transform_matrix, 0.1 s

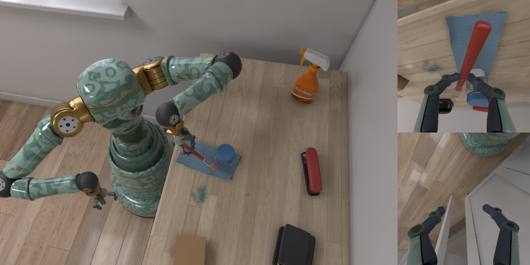R 280 -209 730, 16 1 -99, 0 100 1, 50, tips 0 -31 97, 0 30 97. L 368 116 957, 31 17 -93, -47 88 0, 8, tips 0 9 96, 0 -10 96. Camera 749 -55 1829, -42 22 -88, 54 84 -5
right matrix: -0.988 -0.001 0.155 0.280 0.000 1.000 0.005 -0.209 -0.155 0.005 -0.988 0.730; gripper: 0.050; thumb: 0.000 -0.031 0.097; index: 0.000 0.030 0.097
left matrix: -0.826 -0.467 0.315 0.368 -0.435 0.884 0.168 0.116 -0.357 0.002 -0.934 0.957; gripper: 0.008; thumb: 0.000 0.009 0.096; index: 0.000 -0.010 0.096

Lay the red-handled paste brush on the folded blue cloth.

right index: 0.000 0.031 0.097
left matrix: -0.826 -0.466 0.315 0.367 -0.436 0.885 0.165 0.118 -0.356 -0.001 -0.935 0.928; gripper: 0.000; thumb: 0.000 0.003 0.093; index: 0.000 0.001 0.092
